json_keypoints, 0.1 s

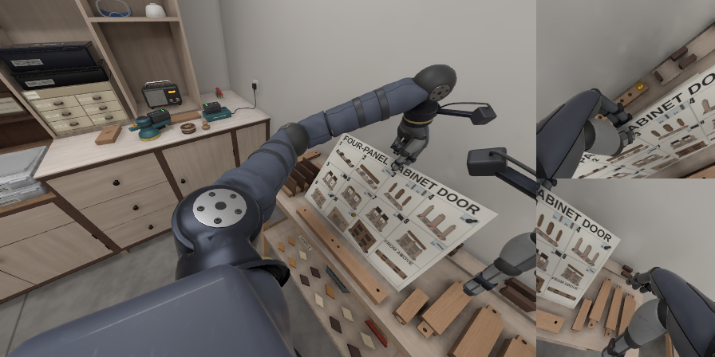R 439 49 300, 0 0 -100, 100 0 0, 96, tips 15 -12 123, 21 106 124, 4 106 125, -13 107 122, -28 104 102. L 581 318 259, -33 -5 -94, -93 -14 34, 0, tips 15 -41 124, 24 -54 125, 6 -54 125, -10 -40 58, -21 -39 53. Base. Head 68 42. Camera 82 78 583, 28 69 -67, 93 -37 0
{"right": {"points": [439.0, 48.6, 420.0, 380.9, 48.5, 300.0, 496.9, 48.5, 299.9], "thumb": [14.9, -12.0, 123.1], "index": [21.1, 105.6, 124.2], "middle": [3.9, 106.3, 125.3], "ring": [-12.6, 106.7, 121.6], "little": [-28.2, 104.3, 102.2]}, "left": {"points": [620.8, 323.9, 371.6, 571.3, 316.3, 262.1, 590.0, 319.0, 255.3], "thumb": [15.1, -41.4, 123.6], "index": [23.8, -53.9, 125.1], "middle": [5.7, -54.2, 124.6], "ring": [-9.6, -40.4, 58.4], "little": [-21.0, -39.5, 52.8]}, "base": [0.0, 0.0, 0.000], "head": [1.187, 0.734]}

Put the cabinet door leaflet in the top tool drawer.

{"right": {"points": [438.5, 48.3, 420.3, 380.5, 48.3, 300.3, 496.5, 48.3, 300.3]}, "left": {"points": [621.1, 324.1, 373.3, 571.6, 316.5, 263.8, 590.2, 319.2, 257.1], "thumb": [17.3, -61.4, 115.0], "index": [21.4, -42.3, 120.5], "middle": [5.2, -45.0, 119.9], "ring": [-10.4, -41.2, 57.2], "little": [-20.9, -40.2, 51.8]}, "head": [1.185, 0.735]}
